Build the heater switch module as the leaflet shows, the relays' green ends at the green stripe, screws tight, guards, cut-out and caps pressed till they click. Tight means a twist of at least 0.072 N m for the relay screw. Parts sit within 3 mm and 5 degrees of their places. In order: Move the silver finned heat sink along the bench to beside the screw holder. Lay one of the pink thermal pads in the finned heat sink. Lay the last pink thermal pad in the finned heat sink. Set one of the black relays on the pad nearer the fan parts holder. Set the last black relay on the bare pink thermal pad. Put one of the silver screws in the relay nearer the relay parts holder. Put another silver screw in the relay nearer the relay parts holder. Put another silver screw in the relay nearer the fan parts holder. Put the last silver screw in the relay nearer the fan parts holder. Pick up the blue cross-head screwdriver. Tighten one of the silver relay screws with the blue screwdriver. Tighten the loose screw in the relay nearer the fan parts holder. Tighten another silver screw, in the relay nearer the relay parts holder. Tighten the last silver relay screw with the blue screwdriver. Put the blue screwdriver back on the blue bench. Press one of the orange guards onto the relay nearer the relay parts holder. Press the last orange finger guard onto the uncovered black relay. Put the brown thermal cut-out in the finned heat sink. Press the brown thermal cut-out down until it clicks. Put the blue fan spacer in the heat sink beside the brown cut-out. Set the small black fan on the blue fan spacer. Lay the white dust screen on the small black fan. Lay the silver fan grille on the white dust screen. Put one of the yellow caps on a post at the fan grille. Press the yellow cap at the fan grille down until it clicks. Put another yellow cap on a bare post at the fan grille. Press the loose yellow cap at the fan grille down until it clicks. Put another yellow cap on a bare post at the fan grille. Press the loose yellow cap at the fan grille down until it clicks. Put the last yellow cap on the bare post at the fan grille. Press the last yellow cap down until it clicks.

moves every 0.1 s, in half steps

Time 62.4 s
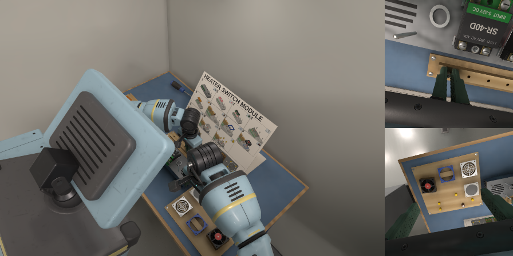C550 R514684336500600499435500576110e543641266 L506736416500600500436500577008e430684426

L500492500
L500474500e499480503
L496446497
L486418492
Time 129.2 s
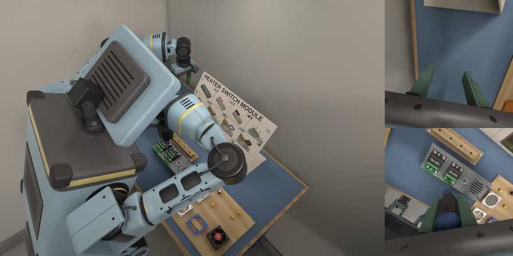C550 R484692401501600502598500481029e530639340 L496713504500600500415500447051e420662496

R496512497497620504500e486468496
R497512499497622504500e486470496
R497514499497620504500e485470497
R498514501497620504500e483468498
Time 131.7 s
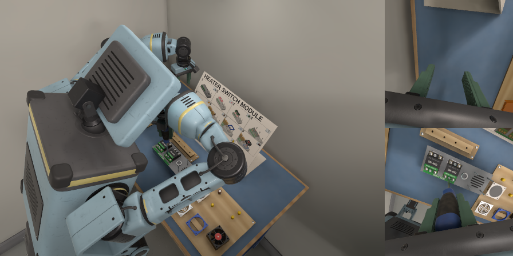C550 R484690401500600500599500486029e530640340 L496713504500600500415500447051e420662496

R502500499499384498500
R503500501500380500500
R503500501500382500500
R501500502501382497500e507528508
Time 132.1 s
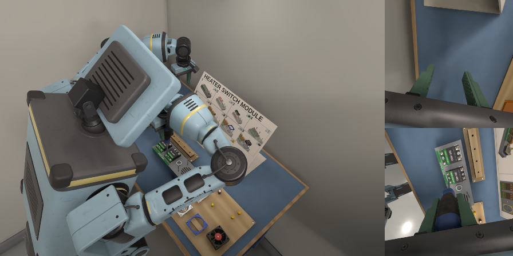C550 R484690401500600500580500560029e532648342 L496713504500600500415500447051e420662496

R499500503501382497500
R499500503500382500500
R502500504500380500500
R502500504499380498500
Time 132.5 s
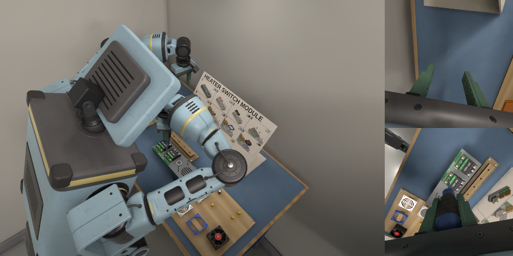C550 R484690402500600501493499600029e533655345 L496713504500600500415500447051e420662496

R499502503499382498500e500522512
R496504502501382497500
R498506501501380497500
R498508501500390500500
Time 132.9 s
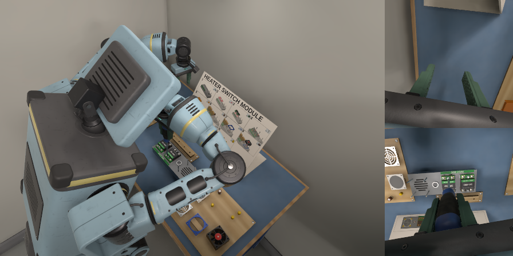C550 R484691402500600500417500556029e533660347 L496713504500600500415500447051e420662496

R498514501500432500500e499510503
R500518500500482500500e500492496
R502512499500546500500
R502510499500596500500
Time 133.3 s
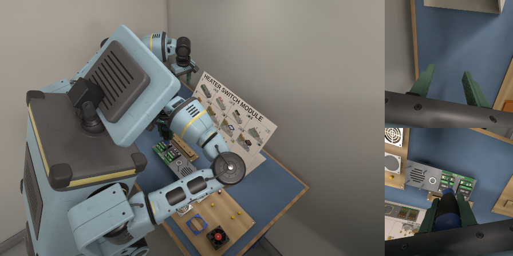C550 R484693402500600500406500535029e533660347 L496713504500600500415500447051e420661496

R502510499498616501500
R504510498499620503500e502480487
R503510496501622502500e501476486
R501510497500622500500e501474486
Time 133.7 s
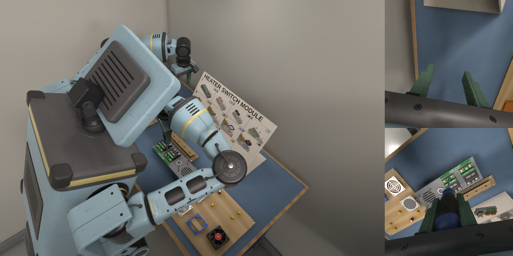C550 R484693401500600500475500597029e533655344 L496713504500600500415500447051e420662496

R501510497500620500500
R501512497499620503500
R499512498499622503500
R499512498498622501500e497474490
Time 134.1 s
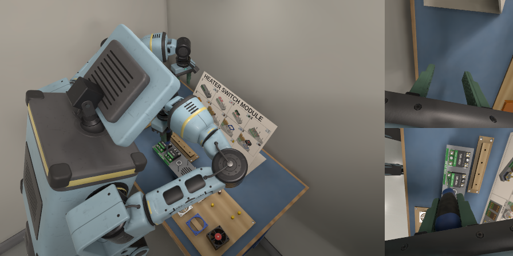C550 R484693401500600501560500580029e533650342 L496713504500600500415500447051e420661496

R497512499498622501500e493468492
R497512499498622501500e493470492
R497512499498622501500e492468493
R497512499499620503500
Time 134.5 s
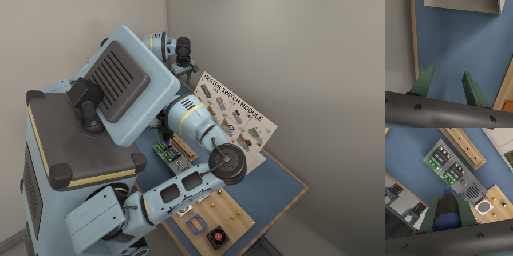C550 R484693401501600501600499503029e531642341 L496713504500600500415500447051e420661496

R497512499499620503500
R497512499499622503500
R498512501499620503500e487468493
R500512500499622503500e484466495
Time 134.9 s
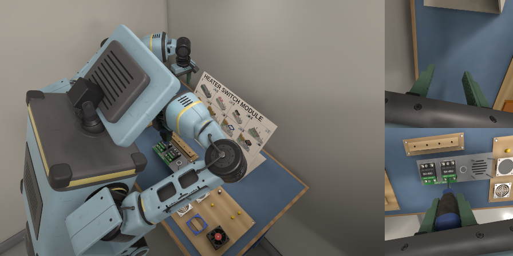C550 R483692401500600501565501424029e528635339 L496713504500600500415500447051e420661496

R500512500498620501500e482464496
R501512502498620501500e480464497
R503512501496622502500e478464498
R503512501496614502500e478466498
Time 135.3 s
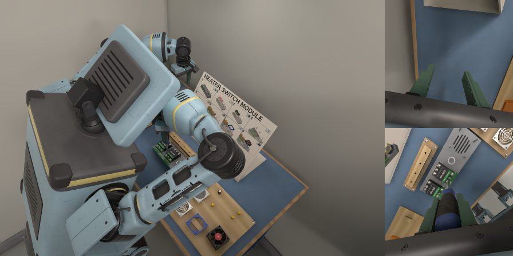C550 R483692402500600501493501400029e524627337 L496713504500600500415500447051e420661496

R504512498497572499500
R503512496497528499500
hold
hold
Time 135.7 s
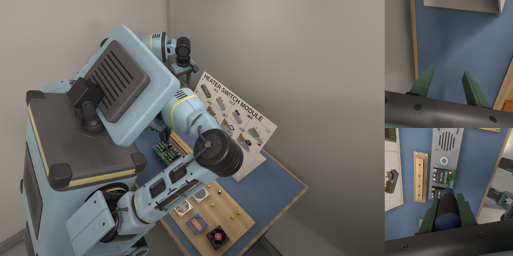C550 R483692402500600502453501412029e522624337 L496713504500600500415500447051e420661496

R503498496
R502486495497494499500
R501482497499452498500
R499490498499408498500
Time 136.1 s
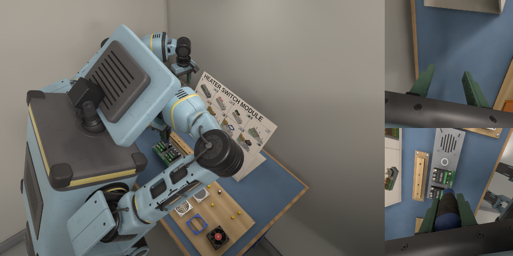C550 R483690401500600500467500406029e523624336 L496713504500600500415500447051e420661496

R499500498500388500500
R499500498500382500500
R501500497500380500500
R501500497500382500500e516534507
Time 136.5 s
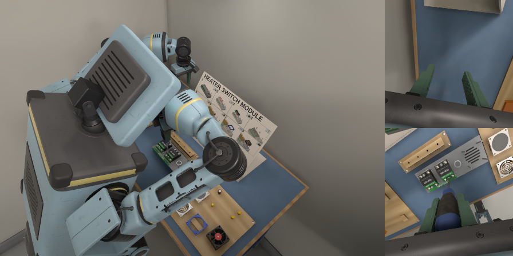C550 R483690401500600500551500414029e528633338 L496713504500600500415500447051e420661496

R502500499500382500500
R502500499501382497500
R502500499501382497500
R500500500500380500500
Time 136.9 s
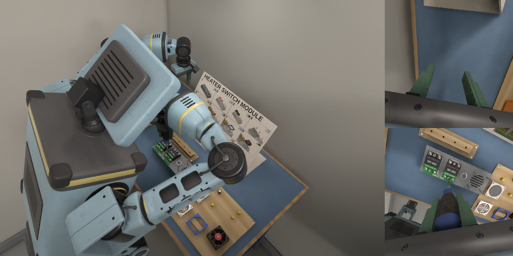C550 R484690401500600500597500475029e531641340 L496713504500600500415500447051e420661496

R501500502500382500500
R503500501500382500500e505526509
R503500501499382498500
R500500500501382497500
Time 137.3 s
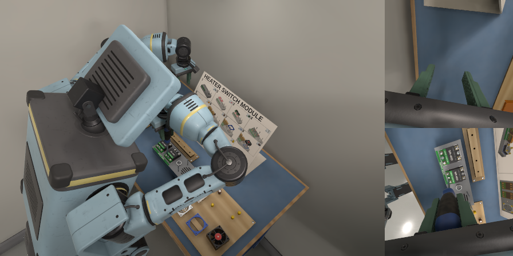C550 R484690401500600500573500568029e532648342 L496713504500600500415500447051e420661496

R501500502502382499500
R501500502500382500500
R501500502499380498500
R500500504499380498500
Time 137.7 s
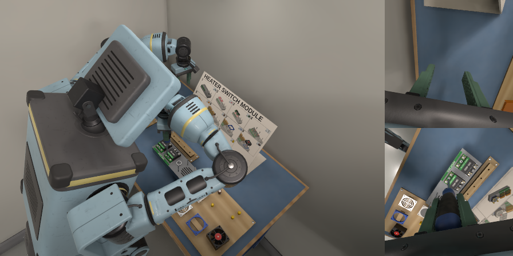C550 R485690401500600500492500600029e533655345 L496713504500600500415500447051e420661496

R499502503499382498500e500524512
R499504503501380497500
R498506501502382499500
R498510501500390500500
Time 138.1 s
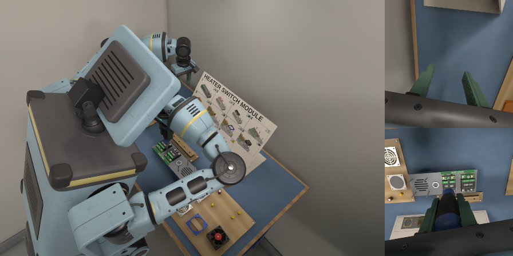C550 R484691402500600500418500557029e533661347 L496713504500600500415500447051e420661496

R498514501499430498500e501510502
R498516501499482498500e503494494
R500510500500546500500e505486488
R502510499501594502500e503486489
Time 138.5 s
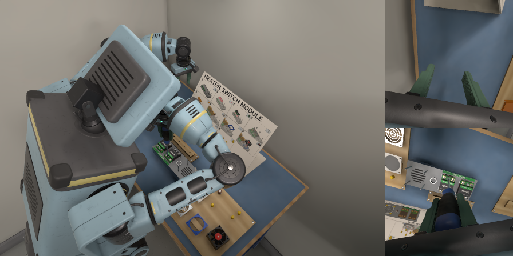C550 R484693402501600500410500543029e533661347 L496713504500600500415500447051e420661496

R502510499499616503500e506486485
R502510499499622503500e502478487
R501510497499622503500
R498510496501622502500
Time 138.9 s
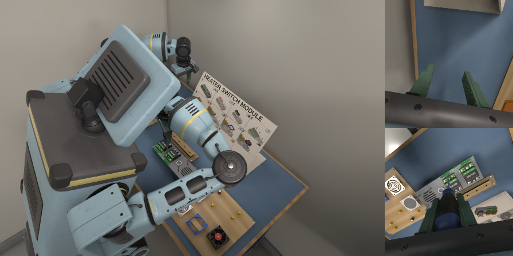C550 R485693401500600500475500597029e533656345 L496713504500600500415500447051e420662496

R498510496501622502500
R499510498501620502500e500478488
R497510499502620504500e499472485
R497510499501622502500
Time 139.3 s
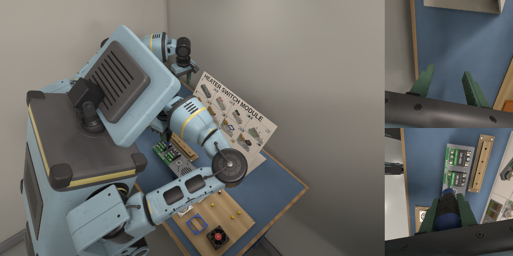C550 R484693401500600500560500580029e533650342 L496713504500600500415500447051e420662496

R497510499501622502500
R498510501501620502500
R498510501499622503500e492470493
R498510501499622503500
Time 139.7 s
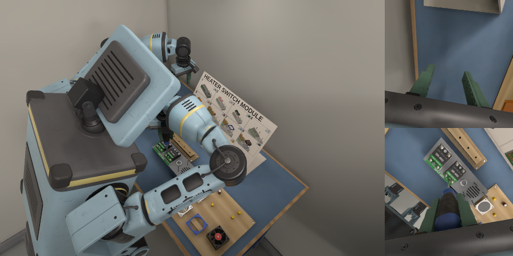C550 R484693401500600500600500503029e531643341 L496713504500600500415500447051e420662496

R498510501500620500500
R498510501500620500500
R500510500498622501500e487466493
R501512502498622501500e484462493
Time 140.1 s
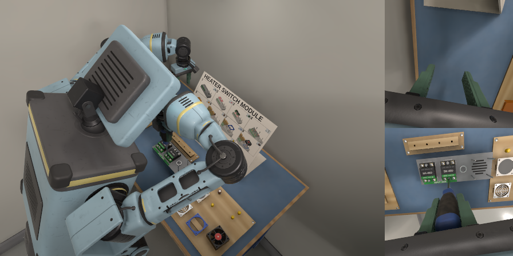C550 R483693401500600501566501425029e529636339 L496713504500600500415500447051e420661496

R501512502498622501500e484464495
R500512500498622501500e482466496
R502512499498620501500e478464498
R503512501498612501500e478466498
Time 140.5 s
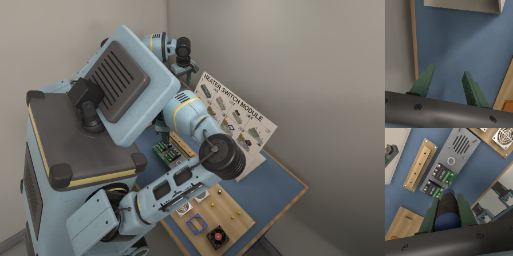C550 R483693402500600501482501402029e525628337 L496713504500600500415500447051e420662496

R502512499496572502500
hold
R501512497498506501500
hold
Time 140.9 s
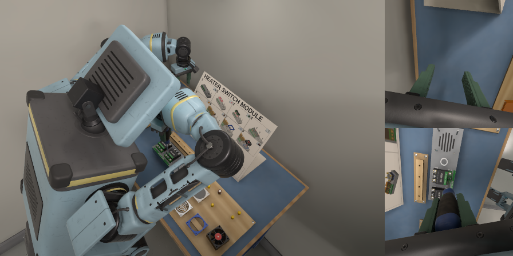C550 R483693402500600501453501412029e523625337 L496713504500600500415500447051e420662496

hold
R500496500
R499482503497494499500
R497480504499452498500
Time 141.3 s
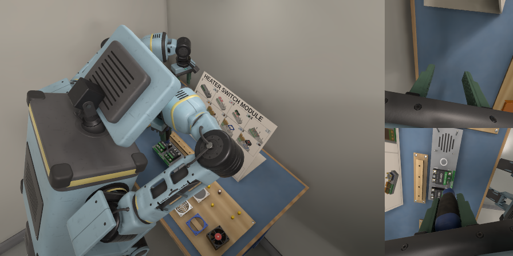C550 R483691402500600500454500411029e522624337 L497713504500600500415500447051e420662496

R497490499500406500500
R498498496500386500500
R501500497500384500500
R498500496499382498500
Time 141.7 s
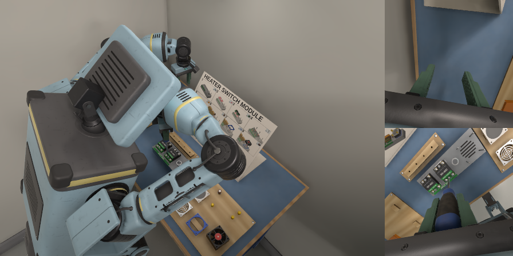C550 R483690402500600500519500402029e527632339 L496713504500600500415500447051e420661496

R498500496499380498500e516534507
R500500496500382500500
R501500497500382500500
R504500498502382499500
